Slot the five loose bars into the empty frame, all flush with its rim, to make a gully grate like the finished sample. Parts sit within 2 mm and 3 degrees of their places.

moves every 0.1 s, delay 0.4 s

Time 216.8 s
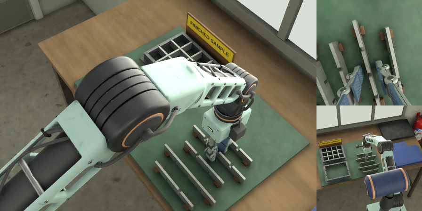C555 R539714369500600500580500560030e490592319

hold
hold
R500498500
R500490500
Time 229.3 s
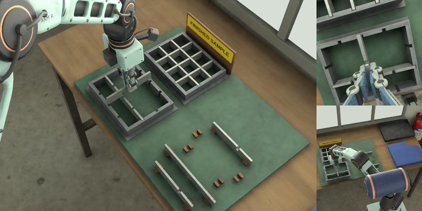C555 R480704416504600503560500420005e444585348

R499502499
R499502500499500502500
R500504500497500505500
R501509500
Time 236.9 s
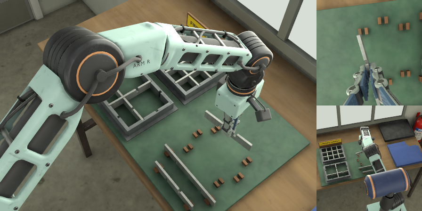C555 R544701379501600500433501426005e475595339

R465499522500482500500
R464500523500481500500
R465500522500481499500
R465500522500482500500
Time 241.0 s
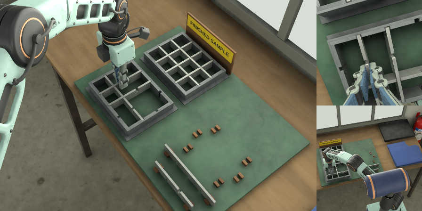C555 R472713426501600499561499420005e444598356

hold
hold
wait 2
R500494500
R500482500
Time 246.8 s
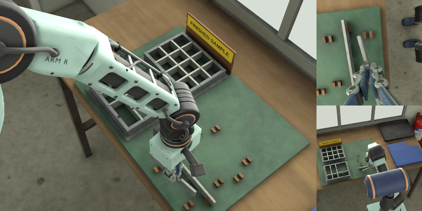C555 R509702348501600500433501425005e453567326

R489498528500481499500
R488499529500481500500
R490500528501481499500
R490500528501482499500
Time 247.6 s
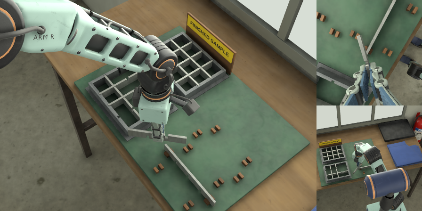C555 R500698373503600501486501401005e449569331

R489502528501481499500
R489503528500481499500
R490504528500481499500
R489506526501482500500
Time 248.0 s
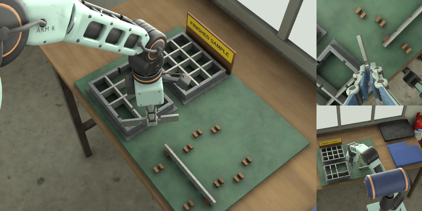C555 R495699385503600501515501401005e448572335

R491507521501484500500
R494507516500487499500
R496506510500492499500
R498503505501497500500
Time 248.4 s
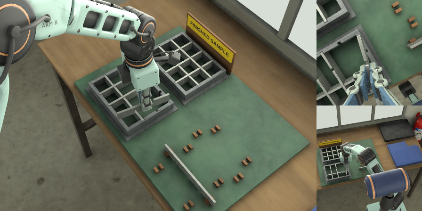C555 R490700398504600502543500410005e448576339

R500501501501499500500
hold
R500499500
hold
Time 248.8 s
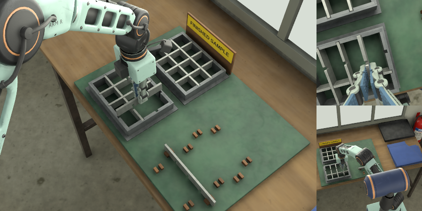C555 R487703405504600503560500420005e449580343

hold
hold
R500502500499500501500
R500504501
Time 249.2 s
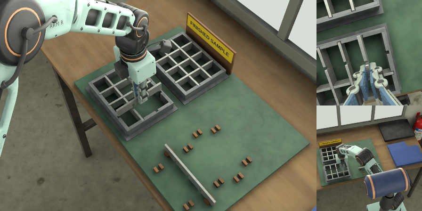C555 R487704405504600504560500420005e449580343

R500506501
R500505500
R499503499
R499502499
R499503499498499502500
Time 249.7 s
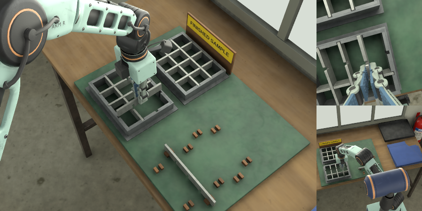C555 R488705406504600503560500420005e450581344

R500504500496499504500
R501509500
R501512500
R500512500
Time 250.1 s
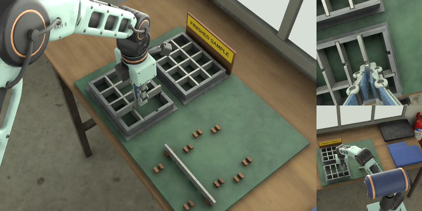C555 R487707406504600503560500420005e450582344

R500510500500500500500
R500506500
R500503500
hold
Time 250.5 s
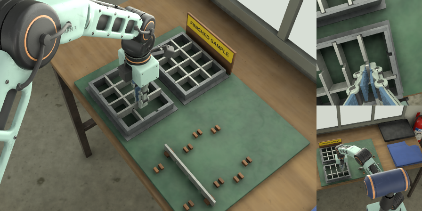C555 R488710406500600499561500421005e453587346

R500500500
hold
hold
R500501500500500500524
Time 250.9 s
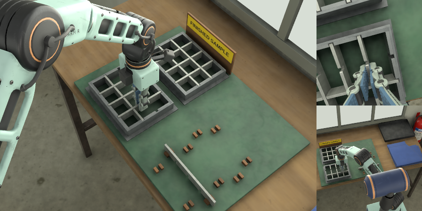C555 R488713406500600499561500421005e453588347

hold
hold
hold
hold
hold
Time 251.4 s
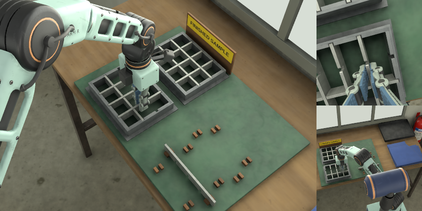C555 R488714406500600499561500421012e453588347

R500493500e496497500
R500482500
R501475497500496500500
R505474491500488500500
R510479486500483501500
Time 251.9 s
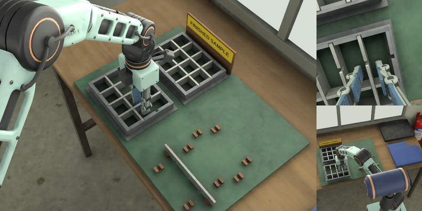C555 R488714406500600499561500421030e453588347

R513485480500481501500
R515490476499481500500
R515494475499481500500
R516496474500481500500
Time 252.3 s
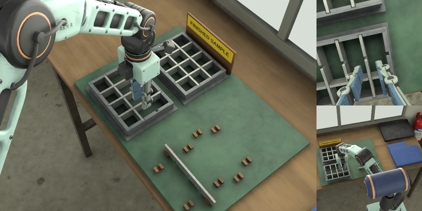C555 R489704404500600500567500426030e452582344

R517498474500481500500
R517499474500481500500
R516500475500482500500
R516500475500482500500
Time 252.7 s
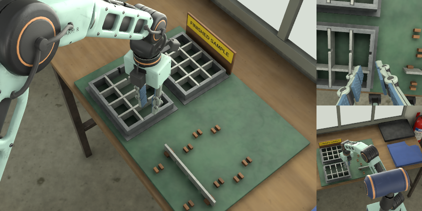C555 R494699394500600499586500449030e457577336

R516500474499481500500
R516501474499481500500
R516502474500481500500
R517502474500481500500
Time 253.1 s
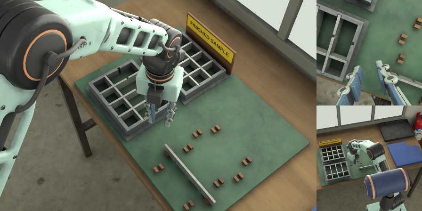C555 R502699383500600500597500475030e462573328

R517502474500481500500
R516503475500481500500
R515504475500482500500
R516506474499482500500
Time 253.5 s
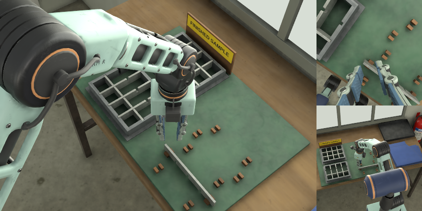C555 R508699373500600500600500501030e467571321

R515508475499481500500
R514510478500483500500
R511511484500486500500
R507510489500490500500
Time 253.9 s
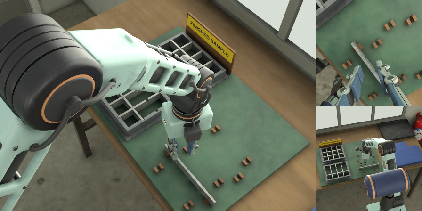C555 R515700362500600500595500530030e473570313

R503506495500494500500
R501503498
hold
hold
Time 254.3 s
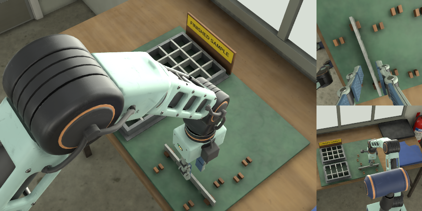C555 R522704351500600500583500556030e478571308

hold
R500508499
R500516499
R500518500
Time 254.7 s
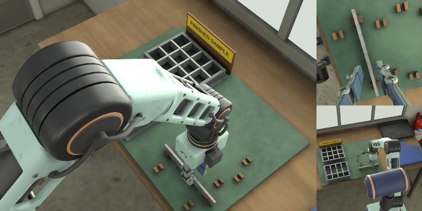C555 R523706349500600500580500560030e480572307

R500516501
R499510500
hold
hold
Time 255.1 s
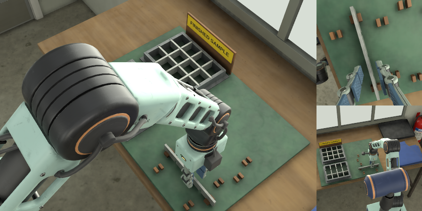C555 R523711349500600500580500560030e481574308

hold
R501500500500499500470
hold
R500500500500500500500
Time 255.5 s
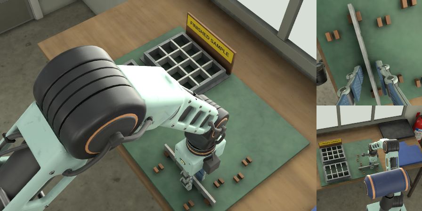C555 R522714349500600500580500560030e483577309

hold
hold
hold
hold
hold
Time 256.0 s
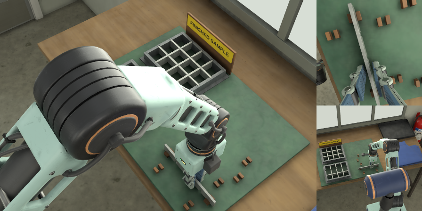C555 R523714349500600500579500561011e483577309

R500498500
R500490500
R499479502
R494469510
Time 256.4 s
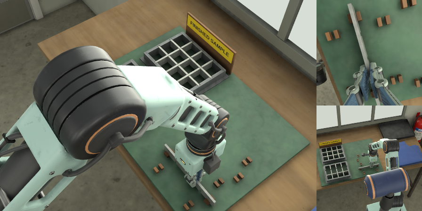C555 R523714349500600500579500561005e483577309

R488465521501500501500
R482473534
R477484544
R473494549
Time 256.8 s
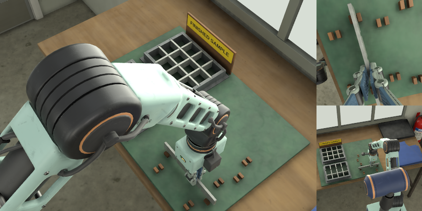C555 R523710349500600500579500561005e481574308

R473498549501500501500
R474499548e490509526
R473500548
R472501550502500500500
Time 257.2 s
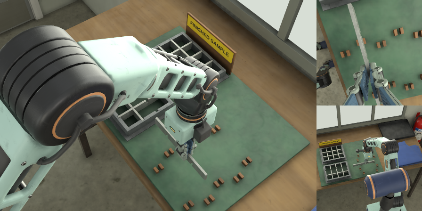C555 R515699363500600501579500561005e474570311

R474502548
R475502547502500501500
R475504544
R480507536
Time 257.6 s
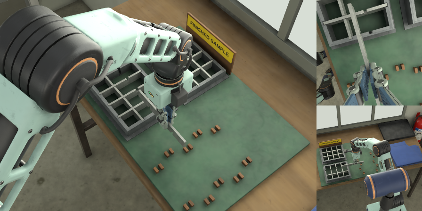C555 R503698385499600501580501561005e470575324

R485508527
R491507517
R495505510
R498503505
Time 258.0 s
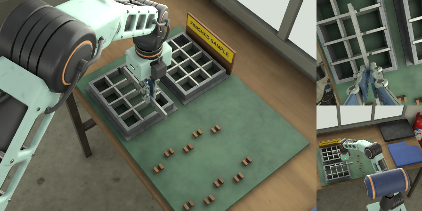C555 R492700405498600502580501560005e466582335

R499501502
hold
hold
hold
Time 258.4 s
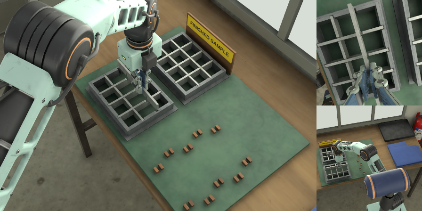C555 R488703414498600502580500560005e465588341

hold
R500501499501500501500
R500503499
R500505499
R500505500
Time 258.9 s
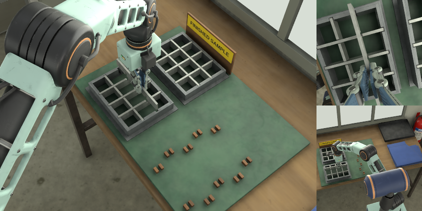C555 R487704415498600503580500561005e465588342

R501503500
R501501499
R500502499499500499500
R500504500497500497500
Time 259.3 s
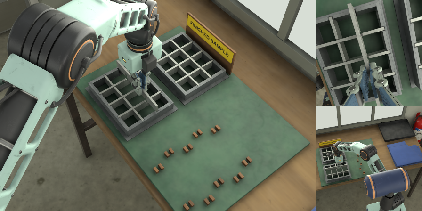C555 R487706414497600503580500561005e465589341

R500508500
R500511500
R500511500
R500510500
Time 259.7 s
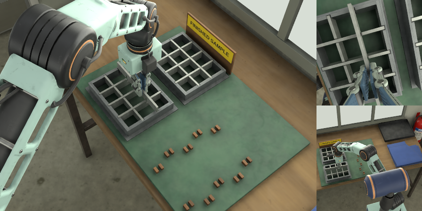C555 R487707414498600502580500560005e465590342

R500506500
R500502500
hold
hold
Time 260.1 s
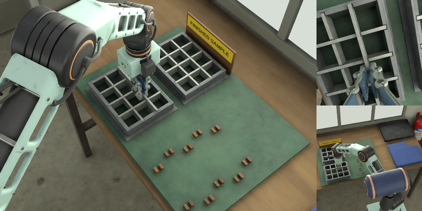C555 R487712414500600501580500560005e465593345

R500501500500500501524
hold
hold
hold
hold
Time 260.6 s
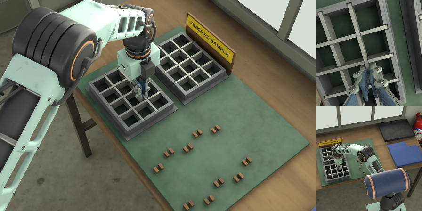C555 R487713414500600500580500561005e465594345

hold
R500495500
R500486500
R500475500
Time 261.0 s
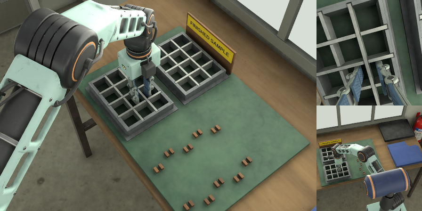C555 R487713414499600500580500561030e465594345

R500466500
R500461500
R500459500
R500464500
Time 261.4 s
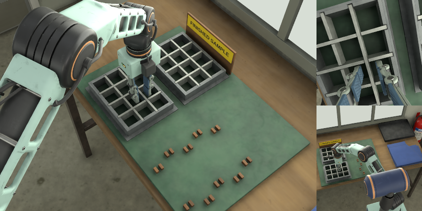C555 R487711414499600500580500561030e465592344

R500472500
R500483500
R500493500
hold
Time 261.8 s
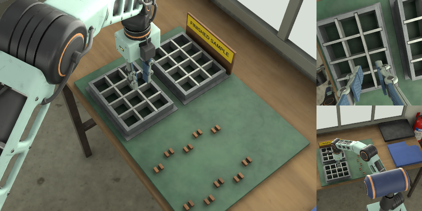C555 R487694414499600501580500561030e463585340

hold
hold
hold
hold
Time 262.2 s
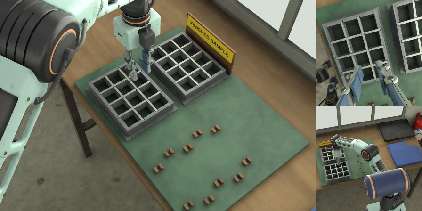C555 R487686414499600500580500561030e461581338

hold
hold
hold
hold
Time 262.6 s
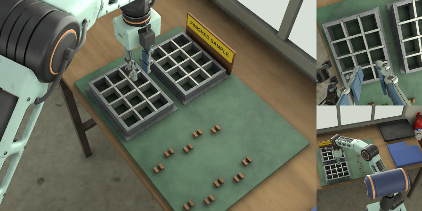C555 R487686414499600500580500561030e461581338

hold
hold
hold
hold
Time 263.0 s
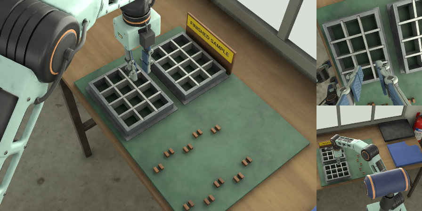C555 R487686414499600500580500561030e461581338

done
